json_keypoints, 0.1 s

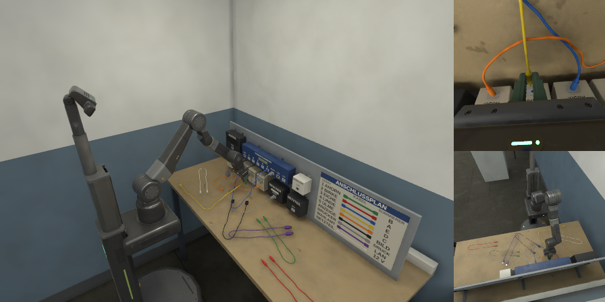R 695 -27 63, 37 -1 -93, 3 100 0, 11. Base. Camera -244 -1195 1053, 50 74 -45, 82 -57 -3
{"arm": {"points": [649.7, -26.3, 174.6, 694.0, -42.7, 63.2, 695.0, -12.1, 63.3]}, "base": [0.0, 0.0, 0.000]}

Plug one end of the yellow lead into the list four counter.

{"arm": {"points": [651.6, -26.1, 171.9, 696.4, -37.1, 60.7, 697.0, -17.1, 60.7]}}
